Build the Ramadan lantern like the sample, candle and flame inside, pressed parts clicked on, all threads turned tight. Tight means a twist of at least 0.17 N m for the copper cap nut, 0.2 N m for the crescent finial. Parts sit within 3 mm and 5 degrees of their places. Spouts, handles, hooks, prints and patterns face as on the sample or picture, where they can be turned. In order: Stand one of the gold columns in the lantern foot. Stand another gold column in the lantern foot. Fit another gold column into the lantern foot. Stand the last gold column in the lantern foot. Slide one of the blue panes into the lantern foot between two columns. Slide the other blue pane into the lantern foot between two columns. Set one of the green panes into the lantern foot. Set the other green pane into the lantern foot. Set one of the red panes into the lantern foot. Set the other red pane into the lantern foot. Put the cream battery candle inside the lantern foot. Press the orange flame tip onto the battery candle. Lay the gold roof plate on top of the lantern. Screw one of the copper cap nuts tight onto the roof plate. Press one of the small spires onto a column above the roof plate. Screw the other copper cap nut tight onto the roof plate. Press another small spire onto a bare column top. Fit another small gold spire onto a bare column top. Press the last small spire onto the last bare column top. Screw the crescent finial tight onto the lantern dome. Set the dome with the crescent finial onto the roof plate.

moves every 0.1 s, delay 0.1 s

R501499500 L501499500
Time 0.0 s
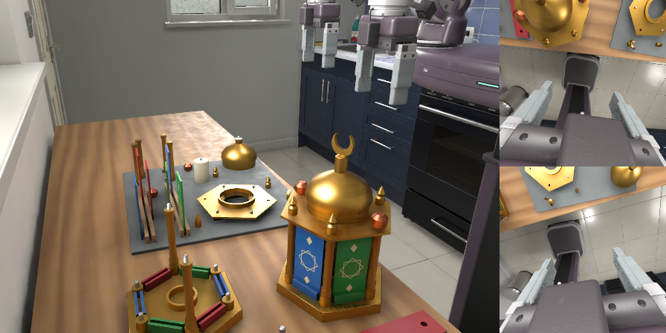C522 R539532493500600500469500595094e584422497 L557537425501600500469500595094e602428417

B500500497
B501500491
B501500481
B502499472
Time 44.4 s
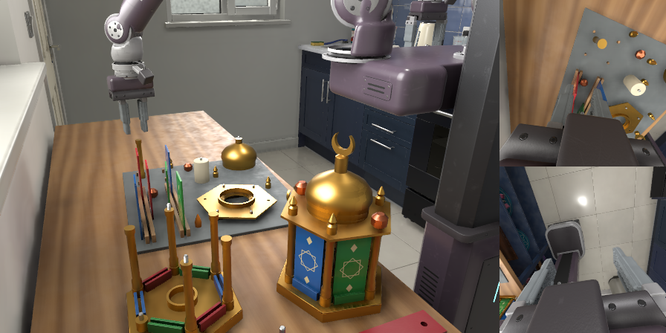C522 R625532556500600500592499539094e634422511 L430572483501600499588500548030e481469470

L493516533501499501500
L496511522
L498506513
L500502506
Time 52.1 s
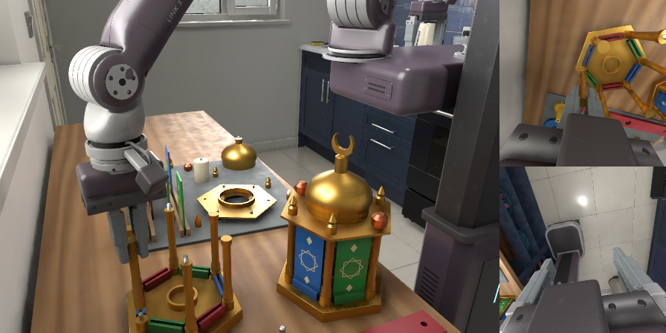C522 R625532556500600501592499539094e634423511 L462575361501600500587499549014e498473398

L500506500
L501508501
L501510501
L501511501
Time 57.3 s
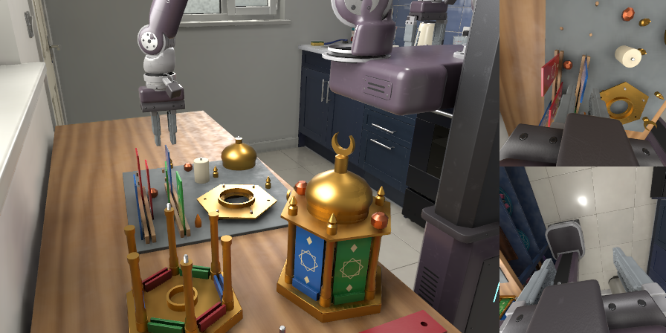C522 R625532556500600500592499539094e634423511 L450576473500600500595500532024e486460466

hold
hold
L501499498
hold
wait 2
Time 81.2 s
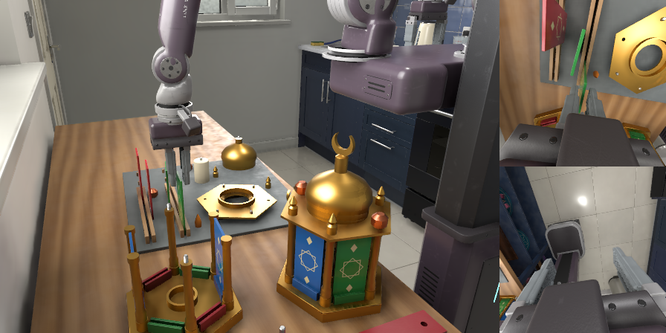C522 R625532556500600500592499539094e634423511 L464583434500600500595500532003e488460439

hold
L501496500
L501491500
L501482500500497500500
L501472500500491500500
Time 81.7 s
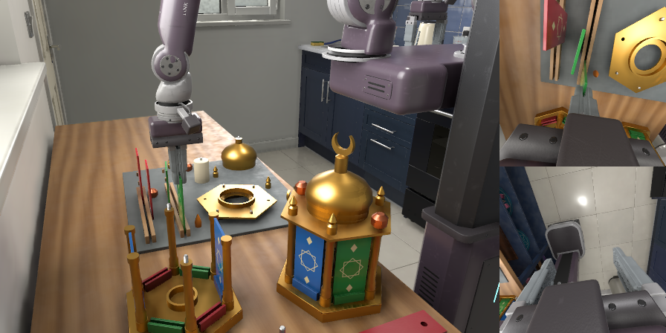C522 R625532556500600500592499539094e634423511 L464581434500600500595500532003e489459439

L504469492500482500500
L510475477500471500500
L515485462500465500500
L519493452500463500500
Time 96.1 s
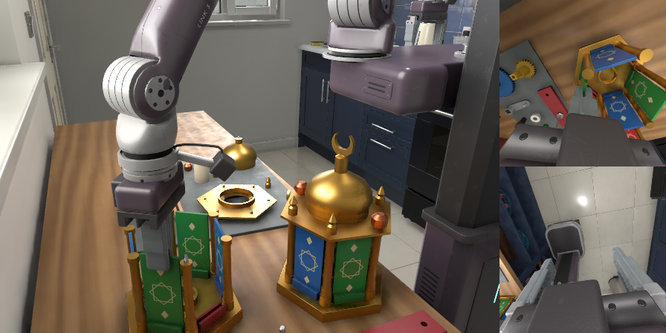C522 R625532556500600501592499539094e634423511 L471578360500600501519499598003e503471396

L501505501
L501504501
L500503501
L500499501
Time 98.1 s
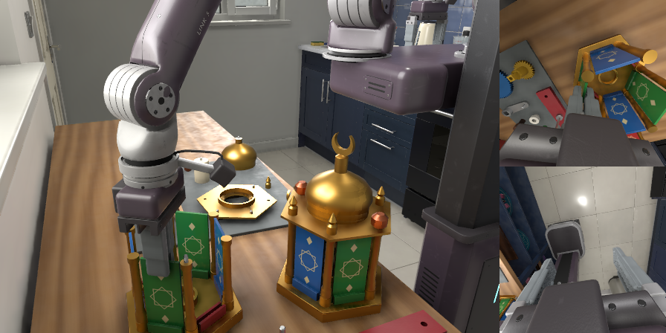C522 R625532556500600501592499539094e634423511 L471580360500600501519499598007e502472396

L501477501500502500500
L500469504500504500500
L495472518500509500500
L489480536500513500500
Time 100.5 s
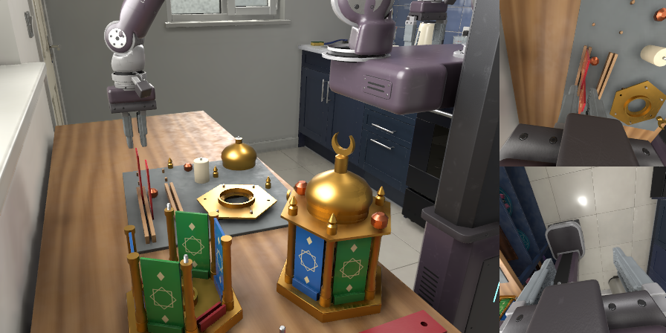C522 R625532556500600500592499539094e634423511 L435574464501600499593500536018e482465460

L499502506
L500500502501501500500
hold
hold
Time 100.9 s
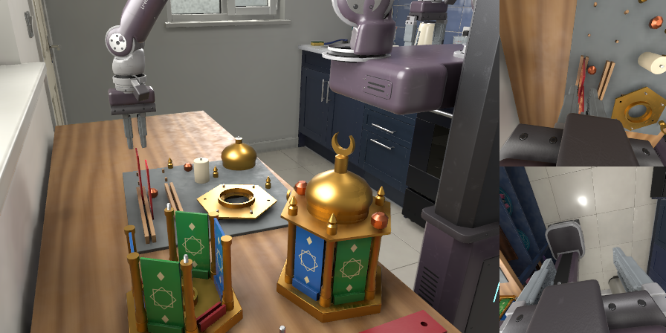C522 R625532556500600500592499539094e634423511 L434576468500600500594500533018e481467462

hold
hold
L502499499
L502498498
L502498498
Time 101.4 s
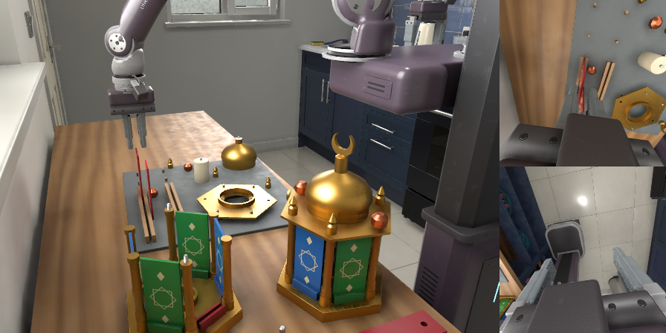C522 R625532556500600500592499539094e634423511 L434576468500600500595500533018e481467462

hold
hold
hold
L501502499
L501505499
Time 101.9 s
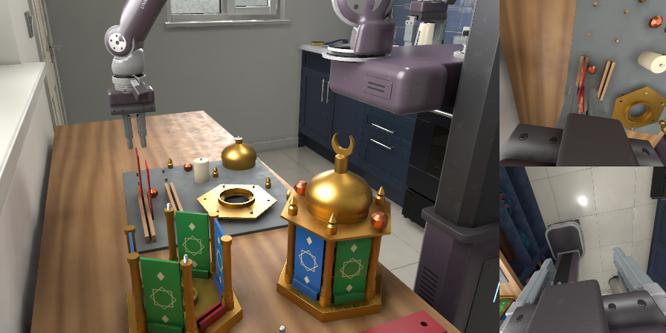C522 R625532556500600500592499539094e634423511 L434576468500600500595500533018e481467461

L501510499
L501514499
L501513499
L501508499
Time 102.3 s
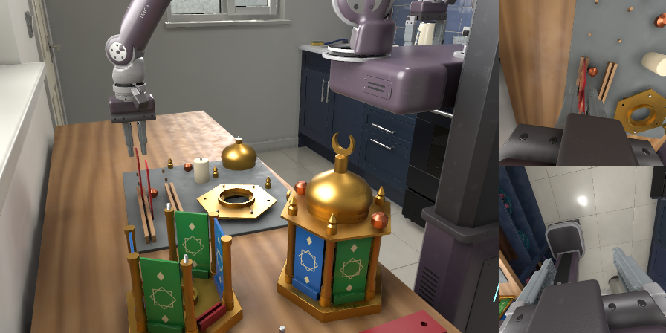C522 R625532556500600500592500539094e634423511 L434581468500600500595499533018e479471461

hold
hold
hold
L501499500500500500482
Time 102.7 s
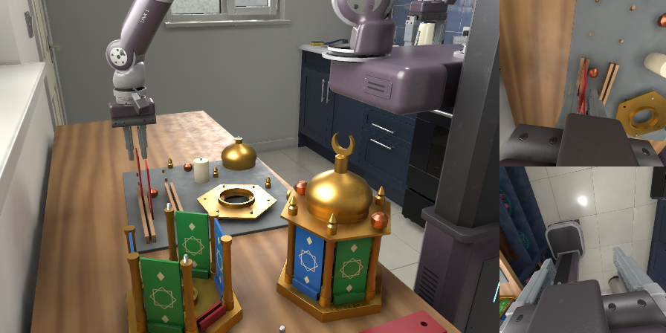C522 R625532556500600500592500539094e634423511 L434582468500600500595500533018e479472461

hold
hold
hold
L501496500
L501492500
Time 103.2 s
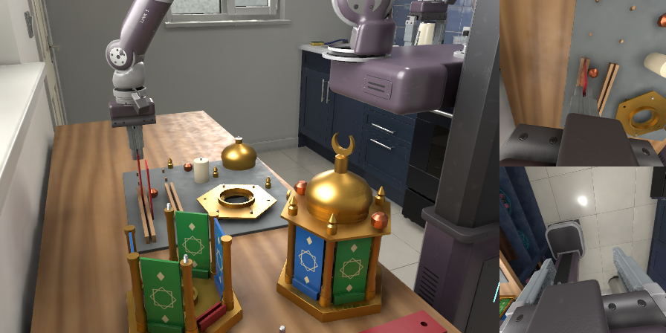C522 R625532556500600500592499539094e634423511 L434582468500600500595500533003e479473461

L501483500500499501500
L502471499500496501500
L502460499500491500500
L501451499500486500500
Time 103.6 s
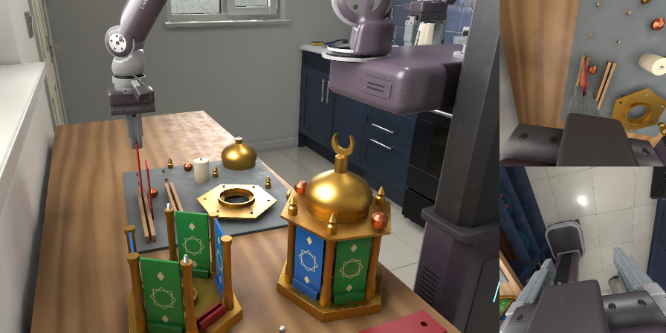C522 R625532556500600500592499539094e634423511 L434576468499600500594500535003e481467461

L501446499500482499500
L503445497500480499500
L506447489500478499500
L511452477500476499500
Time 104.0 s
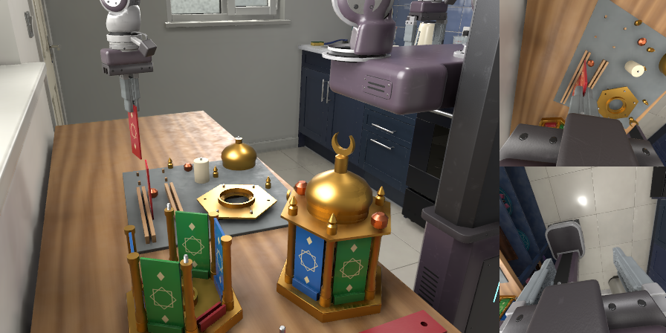C522 R625532556500600500592499539094e634423511 L434551467499600500580500560003e488453460

L517465465500476500500
L521479456500477500500
L523490450500478499500
L524497448500480499500
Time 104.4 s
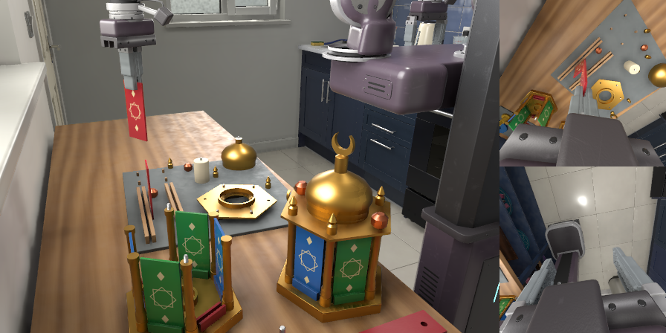C522 R625532556500600500592499539094e634423511 L442539451499600501555500584003e497441453

L524499448499481499500
L525499448499480499500
L524499449499481500500
L525500448499481500500
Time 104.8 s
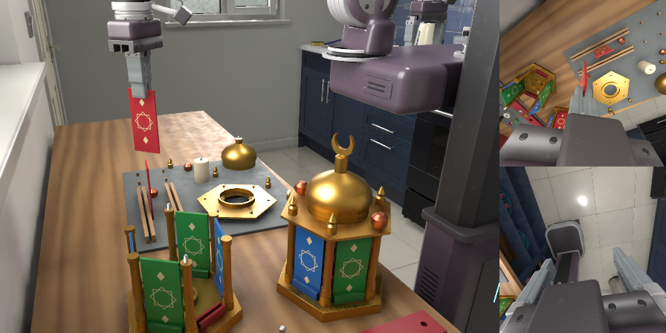C522 R625532556500600500592499539094e634423511 L452538430500600501529500596003e503437442

L525500447499480499500
L524499448500480499500
L524499448500481500500
L525500447499481500500
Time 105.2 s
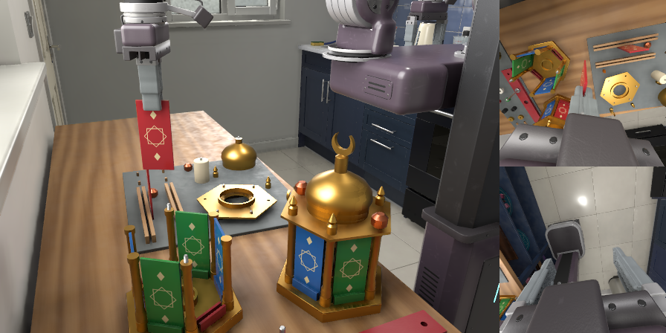C522 R625532556500600500592500539094e634423511 L462538408500600501500499600003e508435432

L525500449499481499500
L525499448499480499500
L524502449499479500500
L523509451499478500500
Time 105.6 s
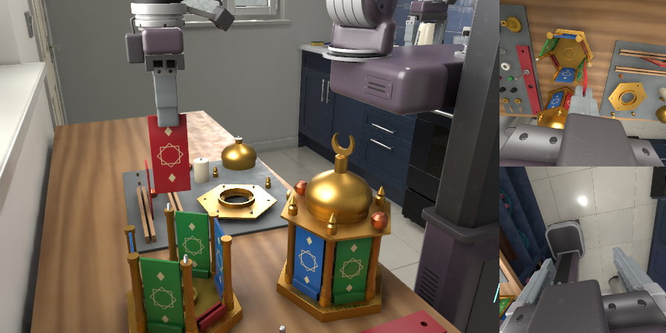C522 R625532556500600500592500539094e634423511 L472538387500600501472499596003e513436421

L520522458499477500500
L515537470499477500500
L509548483499477500500
L504553493500479500500
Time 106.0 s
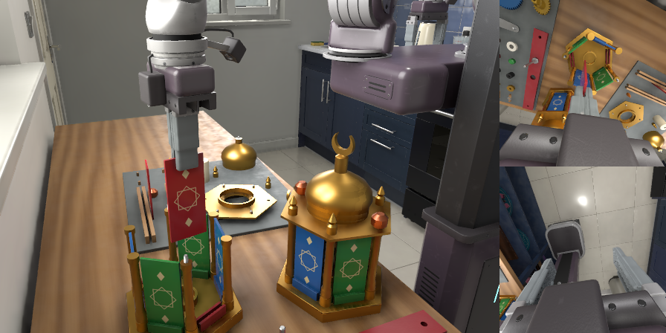C522 R625532556500600500592500539094e634423511 L480550371500600501442499581003e513443410

L504549496500483500500
L509540494499488500500
L511527492499493501500
L511515493
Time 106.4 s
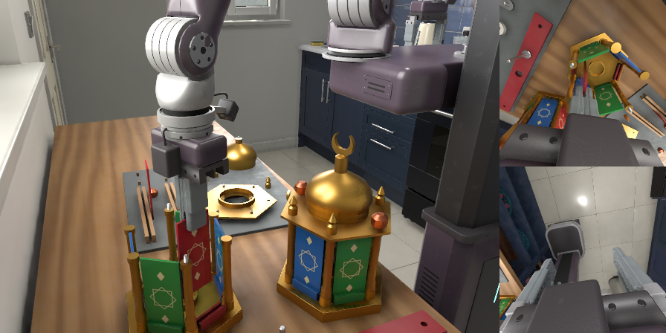C522 R625532556500600500592499539094e634423511 L482569368500600501426500567003e509456402

L508507495
hold
hold
hold
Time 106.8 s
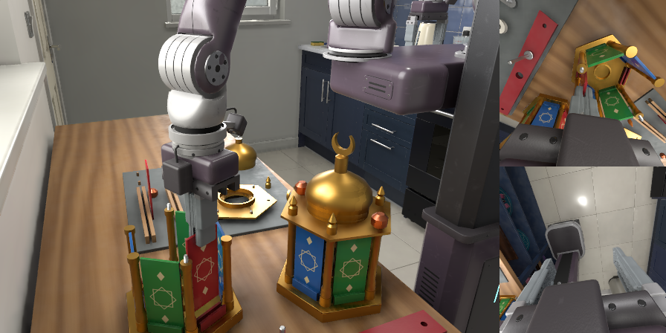C522 R625532556500600501592500539094e634423511 L484572366499600500425499566003e510459399

hold
hold
L501499502
L500499502
hold
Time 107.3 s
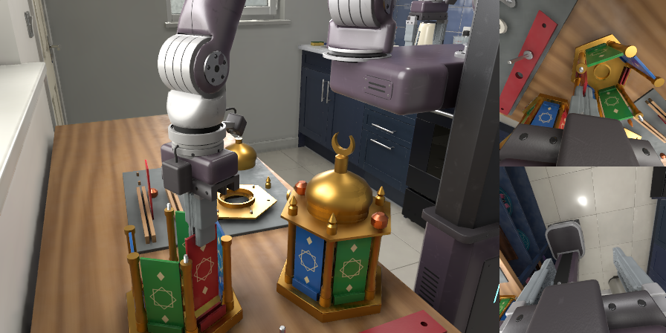C522 R625532556500600501592499539094e634423511 L484572367499600500425499566003e510459399

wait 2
L502499500
L504500499
L505500498
L505501498
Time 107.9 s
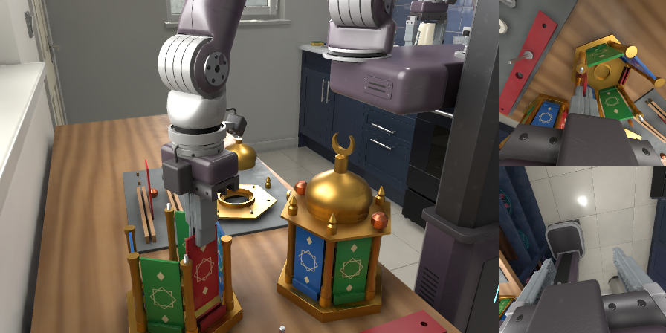C522 R625532556500600501592499539094e634423511 L485573366499600500425499566003e510459399

L504503499
L504504499
L503504500
L502504501
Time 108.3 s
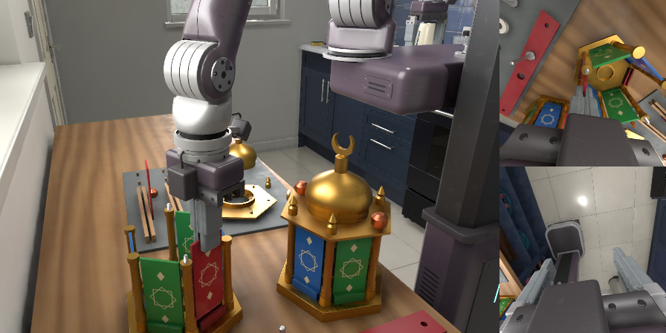C522 R625532556500600501592500539094e634423511 L486574365499600500425499566003e511460398

L501505501
L501505501
L501505501
L501504501
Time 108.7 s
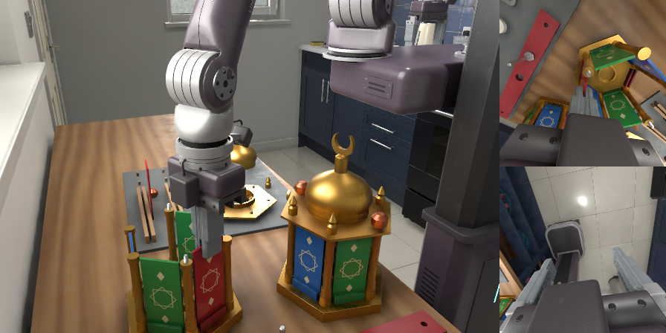C522 R625532556500600501592500539094e634423511 L487577365499600501425499566003e510462397

L500504500
L500504500
L501505501
L501505501
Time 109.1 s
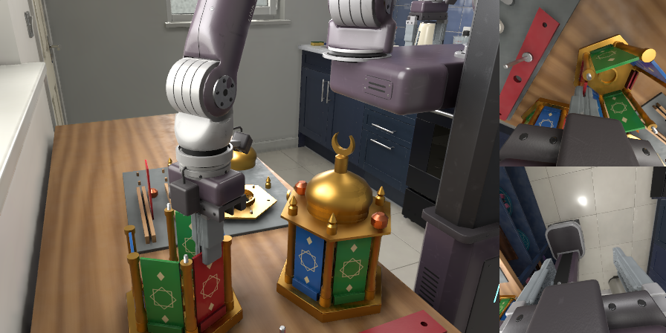C522 R625532556500600501592500539094e634423511 L486579365499600501425499566003e510464396

hold
L501499501
hold
hold
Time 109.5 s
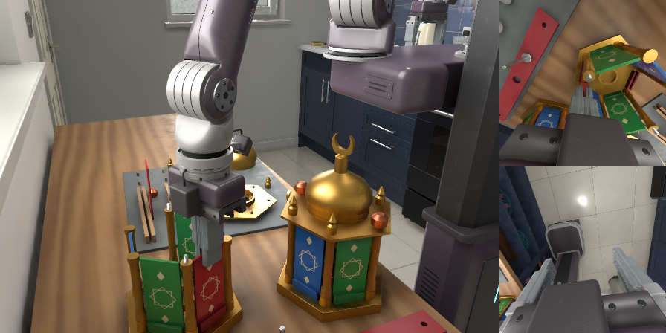C522 R625532556500600500592500539094e634423511 L486579365499600501425499566003e510465396

hold
hold
hold
L501499501500500500510
L501499501500500500506
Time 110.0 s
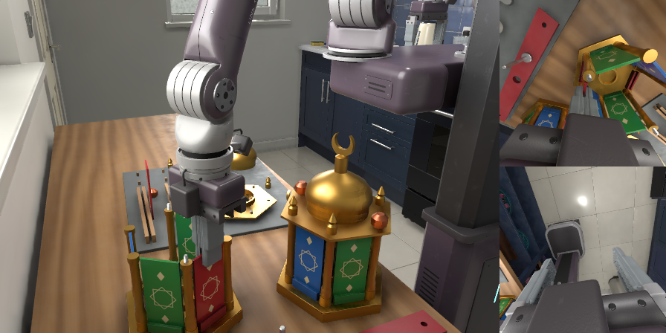C522 R625532556500600501592500539094e634423511 L486579365499600500425499566003e510465396

hold
hold
hold
hold
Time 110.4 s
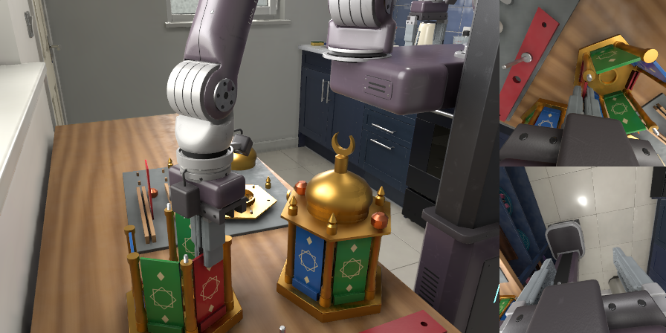C522 R625532556500600501592499539094e634423511 L487579365499600501425499566007e510464396

hold
hold
L501495501500500500511
L501489501
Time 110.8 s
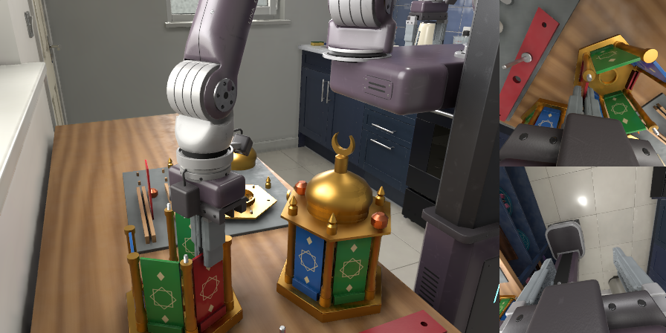C522 R625532556500600501592499539094e634423511 L487579365499600501425499566013e510464396

L501479501500498500500
L499471503500496500500
L494472515500491499500
L488477527499487499500
